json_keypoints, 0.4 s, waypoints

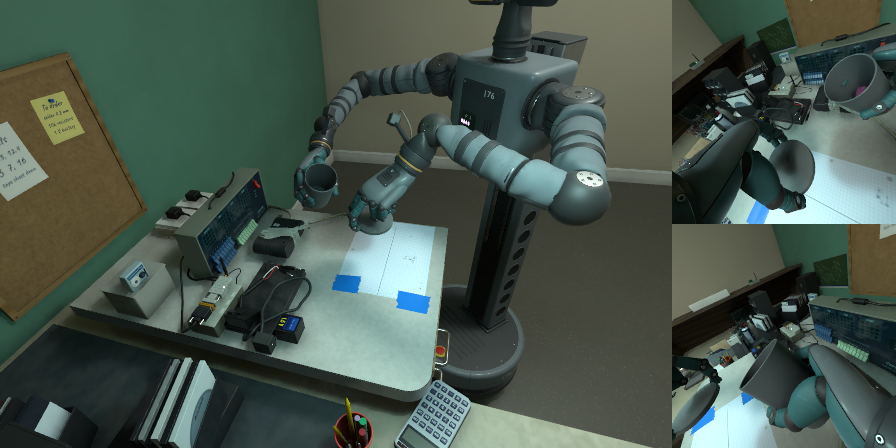R 499 -102 973, 0 84 -55, 100 0 0, 49, tips 16 13 124, 21 79 125, 4 76 125, -12 77 121, -27 85 109. L 449 55 985, 1 -19 -98, -100 0 -1, 78, tips 15 2 124, 24 -91 126, 6 -92 125, -10 -41 57, -22 -42 52. Camera 774 586 1455, -32 -72 -61, -88 46 -8
{"right": {"points": [499.5, -202.5, 1038.1, 464.9, -101.9, 972.7, 533.9, -101.9, 972.5], "thumb": [15.7, 13.1, 123.7], "index": [21.4, 78.7, 124.6], "middle": [3.9, 75.6, 124.8], "ring": [-12.1, 76.6, 121.4], "little": [-26.9, 84.8, 108.5]}, "left": {"points": [448.4, 77.9, 1102.9, 400.3, 55.2, 984.7, 498.7, 55.2, 985.5], "thumb": [15.1, 1.8, 124.2], "index": [23.8, -91.4, 125.7], "middle": [6.0, -91.7, 125.4], "ring": [-9.9, -41.2, 56.9], "little": [-21.6, -41.6, 51.7]}}

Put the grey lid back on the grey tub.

{"right": {"points": [499.6, -202.9, 1038.1, 472.6, -102.3, 972.7, 526.4, -102.4, 972.5], "thumb": [16.5, 43.2, 118.7], "index": [21.2, 63.4, 122.9], "middle": [4.4, 65.5, 121.7], "ring": [-12.2, 68.9, 119.8], "little": [-26.9, 83.8, 108.7]}, "left": {"points": [482.9, 49.3, 1167.3, 441.2, -2.3, 1058.9, 525.0, -2.2, 1059.0], "thumb": [15.7, -15.4, 125.4], "index": [22.9, -83.5, 126.2], "middle": [6.1, -83.7, 124.9], "ring": [-10.1, -42.4, 55.8], "little": [-21.5, -41.8, 51.0]}}
